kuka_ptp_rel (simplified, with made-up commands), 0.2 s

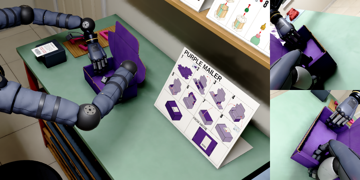R joints 67 30 -72 74 94 -72 -56, 569 -110 35, 1 -13 -99, -5 99 -13, 24, tips 15 29 124, 21 66 125, 5 70 125, -13 68 122, -27 66 109. L joints 64 37 -73 79 104 -64 -62, 551 114 30, 0 -5 -100, 3 100 -5, 3, tips 15 -39 123, 21 -57 125, 4 -57 124, -12 -55 120, -28 -54 108. Torso joints 682. Base. Camera 96 -1261 1182, 33 67 -67, 90 -44 -1

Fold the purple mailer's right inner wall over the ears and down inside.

R: PTP_REL {A1 -1.40, A2 0.83, A3 1.98, A4 -0.90, A5 2.85, A6 0.33, A7 -3.92}
R: GRIP(7.2)
R: SET_thumb({thumb_x -0.2, thumb_y 2.8, thumb_z -1.0})
R: SET_index({index_x 0.0, index_y -1.7, index_z -0.5})
R: SET_middle({middle_x 0.0, middle_y -1.4, middle_z -0.1})
R: SET_ring({ring_x 0.0, ring_y -1.5, ring_z 0.0})
L: GRIP(0.1)
